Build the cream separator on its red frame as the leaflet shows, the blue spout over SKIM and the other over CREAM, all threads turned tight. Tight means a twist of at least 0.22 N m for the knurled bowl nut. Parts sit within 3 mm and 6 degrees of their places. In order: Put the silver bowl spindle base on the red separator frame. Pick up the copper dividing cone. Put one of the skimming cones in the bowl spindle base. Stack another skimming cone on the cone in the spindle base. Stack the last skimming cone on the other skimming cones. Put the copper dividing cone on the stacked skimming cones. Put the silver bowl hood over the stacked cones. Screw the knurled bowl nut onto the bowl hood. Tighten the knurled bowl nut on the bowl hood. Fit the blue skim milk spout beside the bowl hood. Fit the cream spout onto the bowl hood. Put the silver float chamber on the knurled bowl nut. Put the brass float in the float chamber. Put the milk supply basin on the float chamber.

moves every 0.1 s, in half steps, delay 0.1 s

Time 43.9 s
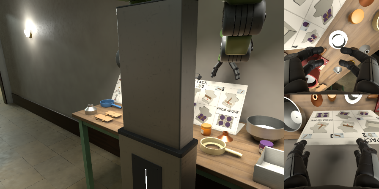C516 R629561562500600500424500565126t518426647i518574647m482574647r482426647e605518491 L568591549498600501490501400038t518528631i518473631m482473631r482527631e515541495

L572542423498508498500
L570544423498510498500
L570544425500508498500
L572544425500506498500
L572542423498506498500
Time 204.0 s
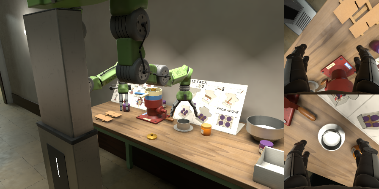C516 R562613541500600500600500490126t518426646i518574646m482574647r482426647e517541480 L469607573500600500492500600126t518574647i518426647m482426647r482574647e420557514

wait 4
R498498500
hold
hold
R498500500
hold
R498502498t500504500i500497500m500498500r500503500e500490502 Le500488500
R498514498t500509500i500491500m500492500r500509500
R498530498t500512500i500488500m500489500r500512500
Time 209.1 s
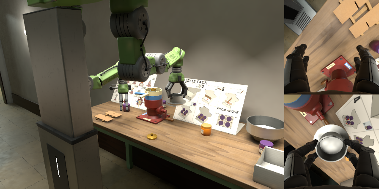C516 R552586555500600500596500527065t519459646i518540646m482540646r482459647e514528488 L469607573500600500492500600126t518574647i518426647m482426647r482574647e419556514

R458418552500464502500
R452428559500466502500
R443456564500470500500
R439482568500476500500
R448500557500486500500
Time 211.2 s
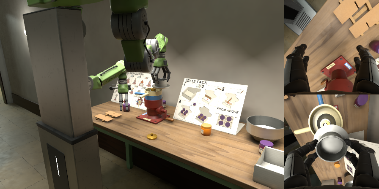C516 R531569581500600499579500561065t519459646i518540646m482540646r482459647e509513507 L469607573500600500492500600126t518574647i518426647m482426647r482574647e419556514

R479500508e493506511 Le502498502
R460502522e486508521 Le502496502
R449502531
R447504531
R460512522
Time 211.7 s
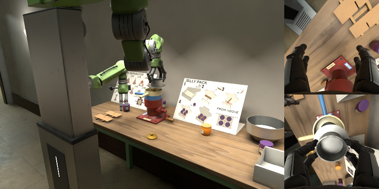C516 R523570586500600499579500561065t519459646i518540646m482540646r482459647e506514510 L469607573500600500492500600126t518574647i518426647m482426647r482574647e419555514

R477522512
R492524503
R498520496
R500514496
R500512496
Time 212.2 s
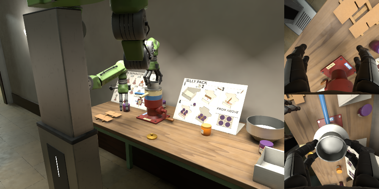C516 R518575589500600499579501561065t519459646i518540646m482540646r482459647e504515513 L469607573500600500492500600126t518574647i518426647m482426647r482574647e419555514

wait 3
R500498496
hold
hold
R500500496t500511499i500484498m500484498r500516498 Lt500497500i500503500m500502500r500497500
Rt500504500i500494500m500495500r500506500 Lt500492500i500509500m500508500r500491500
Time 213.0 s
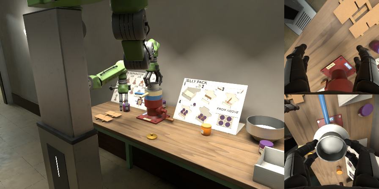C516 R518577589500600499579500561065t519459646i518540646m482540646r482459647e504516513 L469607573500600500492500600126t518574647i518426647m482426647r482574647e419555514

Rt500499500i500501500m500501500r500499500 Lt500489500i500511500m500511500r500488500
Rt500499500i500501500m500501500r500499500 Lt500490499i500511499m500510499r500489499
Rt500498500i500501500m500501500r500498500 Lt500492499i500511499m500510499r500489499
R498498496t500498500i500502500m500502500r500498500e500508502 L502496498t500494500i500511500m500510500r500488500e502498502
R500478496t500494500i500506500m500506500r500495500e500498502 L510480503t500495500i500511500m500511500r500494500e509496509
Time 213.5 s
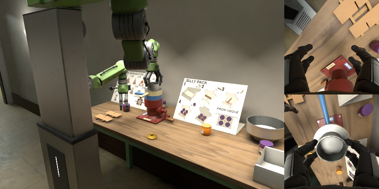C516 R518577588500600499579500561070t519456647i518542647m482543647r482456647e504516513 L469607573500600500492500600099t518559646i518443646m482443647r482556646e419555514

R505456490t500491500i500511500m500510500r500491500e504486498 L519458508t500494500i500506500m500505500r500494500e518488520
R526446466i500509500e504488498 L533434513500502500500t500493500i500504500m500504500r500496500e531476531
R549454437500498500500i500505500 L543418517500506500500t500502500i500503500m500503500r500496500
R565472416500496500500 L548408519500510500500t500497501i500513500m500513500r500488500
R572490407500496500500 L550404519500512500500t500498500i500501500m500502500r500499500
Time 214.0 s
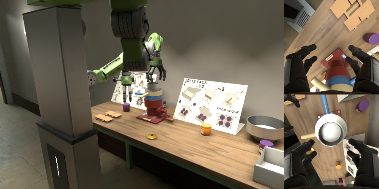C516 R525567581501600500579500562089t519447647i518553647m482552647r482448647e506516508 L476593577500600500495500600084t518553647i518453647m482452647r482548646e425550520

R572504407500496502500 L554404518500514500500t500495500i500502500m500503500r500497500
R572510409498494502500 L557408516500516500500i500494500m500495500r500505500
R574514409498494500500 L564416507500518500500t500498500r500503500
R574516409498494500500 L573426492500522500500
R572518409498496500500 L578450464500524500500
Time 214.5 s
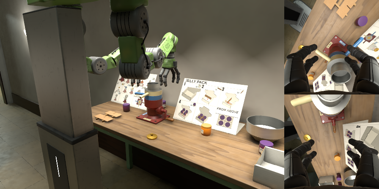C516 R545568557500600500576500565090t519447647i518553647m482553647r482447647e511522491 L492569581500600500510500600078t518548647i518453647m482453647r482547646e437534530

R572516411498496500500 L577472438502524498500
R572516411500496500500e519528458 L569490417502524498500
R570516411500496500500 L558498406500524498500e521490470
R570516411498496498500 L543510400498524500500
R567514417 L531520401498524500500
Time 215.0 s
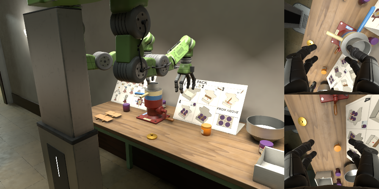C516 R562573537499600500574500568090t519447647i518553647m482553647r482447647e516529477 L509565565500600500529500596079t518548647i518453647m482453647r482547646e446528527

R553514431500498500500 L516546407498524500500
R539508450 L509562416500524498500
R523506468 L504578424500522498500e481548472
R512502483 L501584430498520500500
R503500492 L499586434498518500500
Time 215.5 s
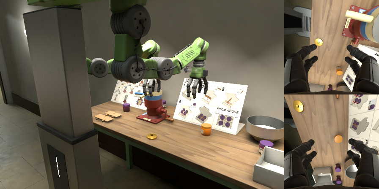C516 R576576520499600501572500569090t519447647i518553647m482553647r482447647e519532471 L515580539500600501551500586079t518548647i518453647m482452647r482547646e444535518

L499586436498516498500
R498498500 L498588438500514498500
L498588438500514500500
L498586438500510500500
L498582441498506498500
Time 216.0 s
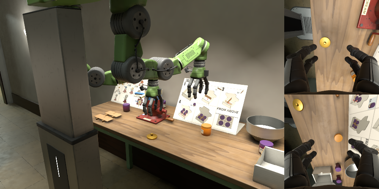C516 R576576520500600500572500569090t519447647i518553647m482553647r482447647e520532471 L515603522499600500562500578079t518548647i518453647m482452647r482547646e440547513

L499566452
L500550464
L499530476
L497516488500500500500
hold
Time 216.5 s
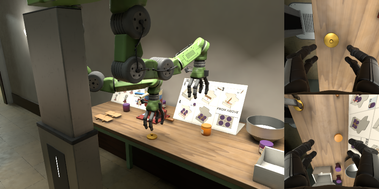C516 R576576520500600500572500569090t519447647i518553647m482553647r482447647e520532471 L515617512500600500564500577079t518548647i518453647m482452647r482547646e438552510

hold
L498498500
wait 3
R496498500
R494498501
hold
R496500502
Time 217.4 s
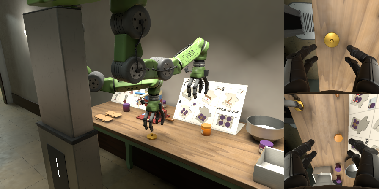C516 R576576520500600500572500569090t519447647i518553647m482553647r482447647e520532471 L515617512500600500564500577079t518548647i518453647m482452647r482547646e438552510

hold
R498498500
Lt500490500i500509500
Lt500486500
Lt500487500i500508500
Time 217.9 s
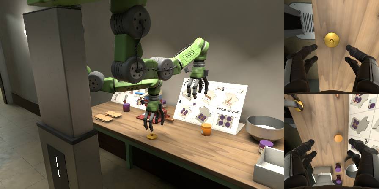C516 R576576520500600500572500569090t519447647i518553647m482553647r482447647e520532471 L515617512500600500564500577069t518542647i518457647m482452647r482547646e438552510

Lt500489500i500507500
Lt500490500i500506501
Lt500490500i500506501
Lt500491500i500506500
Li500507500
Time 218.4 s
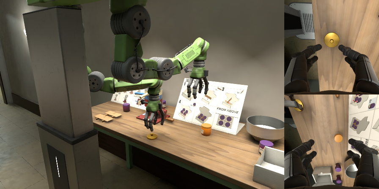C516 R576576520500600500572500569090t519447647i518553647m482553647r482447647e520532471 L515617512500600500564500577041t518524647i518467647m482452647r482547646e438552510

Li500507500
Li500507500
Li500507500
Li500507499
hold
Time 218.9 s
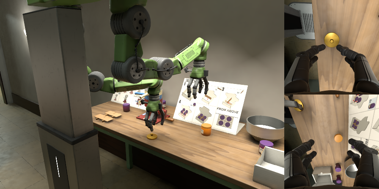C516 R576576520500600500572500569090t519447647i518553647m482553647r482447647e520532471 L515617512500600500564500577026t518520647i518477647m482452647r482547646e438552510

L498502500
L498516500i500501500
L496530500
L496544500
L496550500
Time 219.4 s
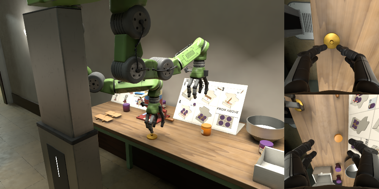C516 R576576520500600500572500569090t519447647i518553647m482553647r482447647e520532471 L515622512499600500564500577023t518520647i518481647m482452647r482547646e439553510

L498544502
L498532500
L498518500
L496510500
L496504500
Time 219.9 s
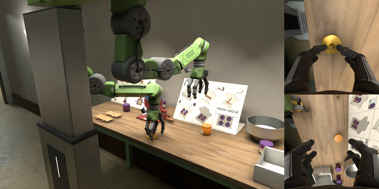C516 R576576520500600500572500569090t519447647i518553647m482553647r482447647e520532471 L516631512499600500564500577023t518520647i518481647m482452647r482547646e440555510

hold
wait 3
Lt500493500i500504501
hold
Li500505500
Li500506499
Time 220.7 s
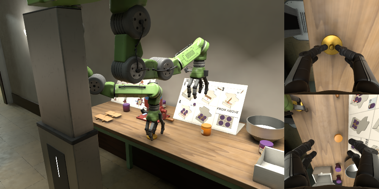C516 R576576520500600500572500569090t519447647i518553647m482553647r482447647e520532471 L515631512500600500564500577015t518514647i518483647m482452647r482547646e439556510

Lt500499499i500507499
Li500507499
Li500507498
Lt500497498
Lt500495498
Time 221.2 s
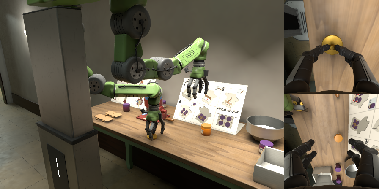C516 R576576520500600500572500569090t519447647i518553647m482553647r482447647e520532471 L515631512500600500564500577010t518515647i518488647m482452647r482547646e439556510

Lt500494498
Lt500493498
hold
L498496500
L498484500
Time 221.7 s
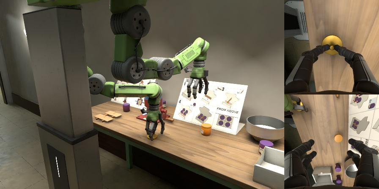C516 R576576520500600500572500569090t519447647i518553647m482553647r482447647e520532471 L515631512500600500564500577009t518513646i518488647m482452647r482547646e439556510

L498466500
L499444508
L500424518
L500412534
L501406550
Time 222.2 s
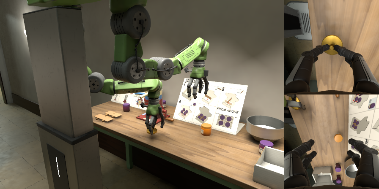C516 R576576520500600500572500569090t519447647i518553647m482553647r482447647e520532471 L515621514500600500564500577009t518512646i518487647m482452647r482547646e438553510

L504406561500498500500
L503410565
L503412567500498502500
L505414569
L505414569502498500500
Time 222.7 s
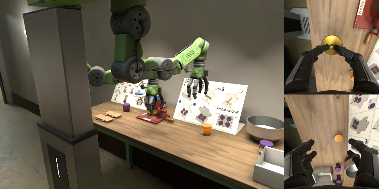C516 R576576520500600500572500569090t519447647i518553647m482553647r482447647e520532471 L516597529500600500563500578009t518512646i518487647m482452647r482547646e441545514

L503414569502498500500
L503414569500496500500
L503416571
L504420573
L504424577502498502500
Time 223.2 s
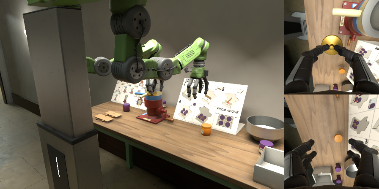C516 R576576520500600500572500569090t519447647i518553647m482553647r482447647e520532471 L518575548500600499561500579009t518512646i518487647m482452647r482547646e448533522

L505438585
L508456595502498500500
L510484600
L510504598
L506514581
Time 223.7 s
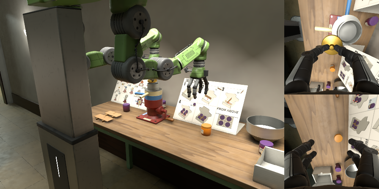C516 R576576520500600500572500569090t519447647i518553647m482553647r482447647e520532471 L520561572499600500560501580009t518512646i518487647m482452647r482547646e457522534

L504512559
L502508534502498498500
L500504516
hold
L498500500
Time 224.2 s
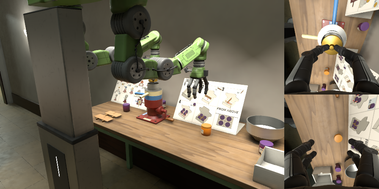C516 R576576520500600500572500569090t519447647i518553647m482553647r482447647e519532471 L522564586499600500559501581009t518512646i518487647m482452647r482547646e461522542

hold
hold
hold
hold
hold
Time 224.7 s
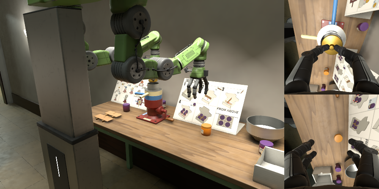C516 R576576520500600500572500569090t519447647i518553647m482553647r482447647e519532471 L522564586499600500559500581009t518512646i518487647m482452647r482547646e461522542

hold
hold
L496498498
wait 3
L498512500494500503500
L498528500491500507500
L498536500493500505500
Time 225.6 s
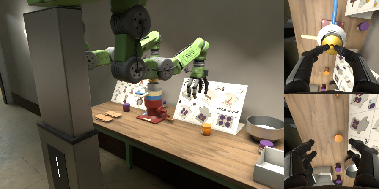C516 R576576520500600500572500569090t519447647i518553647m482553647r482447647e519532471 L522565586499600499559502580009t518512646i518487647m482452647r482547646e462522543

L498536498
L498528498
L496520498
L496512498
L496510498
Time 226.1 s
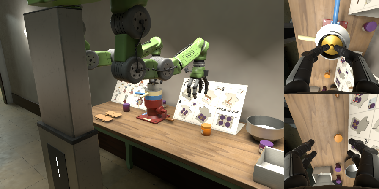C516 R576576520500600500572500569090t519447647i518553647m482553647r482447647e519532471 L522574586496600496559506580009t518512646i518487647m482452647r482547646e463525544

L498504500
hold
hold
hold
Lt500504500i500498500
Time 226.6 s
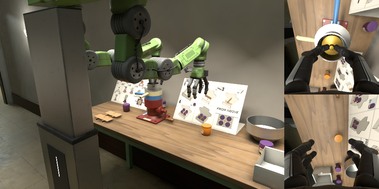C516 R576576520500600500572500569090t519447647i518553647m482553647r482447647e519532471 L522575586496600496559506580009t518512646i518487647m482452647r482547646e463526544

Lt500507500i500496500
Lt500507499i500495500
Lt500503500i500498500
Lt500499500
Lt500497501i500501499
hold
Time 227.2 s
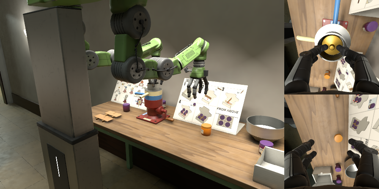C516 R576576520500600500572500569090t519447647i518553647m482553647r482447647e519532471 L522575586496600496559506580020t518519646i518483648m482452647r482547646e463526544

hold
hold
R515506492500502498500t500509500i500495500m500494500r500505500 L496484498
R536514484500504496500t500515500i500489500m500489500r500511500 L494466499
R559520476501510492500i500489500m500488500r500512500 L477450504500496498500
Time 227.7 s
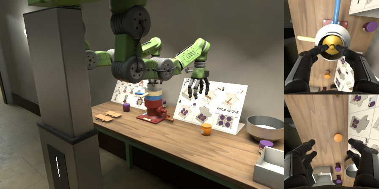C516 R578577519500600500573500568082t519452647i518550647m482550647r482450647e520532471 L522573586496600496559506580016t518517647i518484647m482452647r482547646e462526544

R574526469503516488500t500506500i500488500m500488500r500512500 L455446511502490498500
R582532464504524482500i500488500m500488500r500512500 L426458518504482498500
R584532463506528479500t500503500i500488500m500488500r500512500 L403476524504474498500
R580530464508528477500t500509500i500488500m500488500r500512500 L393490527502474498500
R578528466508528477500t500512500i500493500m500494500r500506500 L397496527502478498500
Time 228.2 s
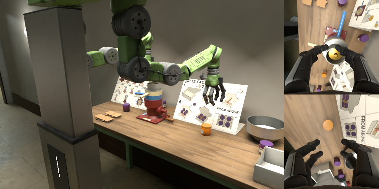C516 R599585512513599503584488554053t519463647i518532647m482531647r482469647e527537469 L506563590499600499547502588016t518516647i518484647m482452647r482547646e453522542

R578530466508530477500t500512500i500494500m500495500r500505500 L413500523502484498500e453498489
R582530466510530477500t500502499i500495499m500496499r500505499 L436502517502490500500
R584534465512528479500t500505498i500488497m500487497r500513497 L459502512
R586536463512526479500t500502500i500498500m500498500r500502500 L477500506
R586534463512524481500t500507499i500493498m500494498r500506498
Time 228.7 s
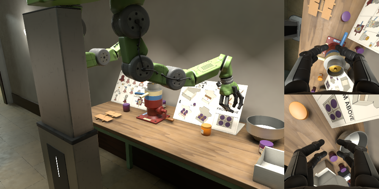C516 R621594503531595506591469529028t519476645i518519645m482519645r482481645e532542466 L488563595500600500538500592016t518516647i518484647m482452647r482547646e440524539

R580530464510518485500t500499501i500504501m500504501r500496501
R565522471507512491500t500499501m500504501r500496501
R546516479
R528508487500502496500m500502501
R515504493
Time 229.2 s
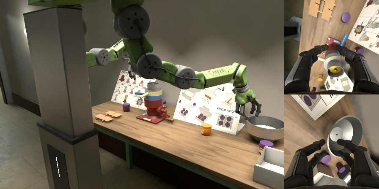C516 R639600496539592507591461516029t519477647i518522646m482522646r482478646e542540465 L488563595500600500538500592016t518516647i518484647m482452647r482547646e440523539

hold
hold
hold
hold
hold
R498518500
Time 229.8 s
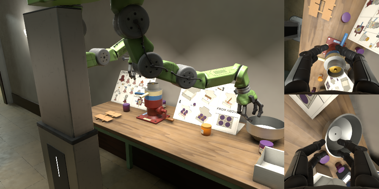C516 R641601495540591507590460516030t519477647i518523646m482523647r482477646e543540465 L488563595500600500538500592016t518516647i518484647m482452647r482547646e440523539

R498540500
R496560498
R498566498
R496560500
R498540500
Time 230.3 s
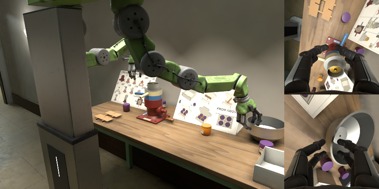C516 R641614495540592507590460516030t519477647i518523646m482523647r482477646e544541465 L488563595500600500538500592016t518516647i518484647m482452647r482547646e440523539

R496524500
R496514500
hold
hold
hold
